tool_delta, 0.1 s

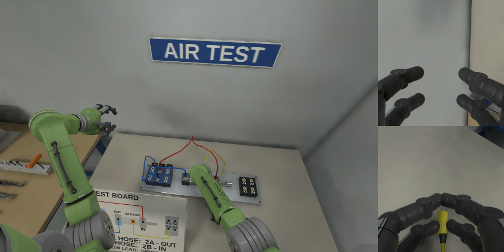R 162 827 191, 44 73 -53, -76 0 -65, 0, tips 18 -4 145, 18 6 145, -18 13 146, -18 -9 146. L -328 490 488, 16 64 75, -13 77 -63, 40, tips 18 28 146, 18 -28 146, -18 -28 147, -18 28 147. Base. Camera 868, 0 74 68, 100 0 0

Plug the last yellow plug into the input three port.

R515497487499483499500t500522485i500467477m500463477r500535477 L501500497500500500499t500500500i500500500m500500500r500500500 B500500500
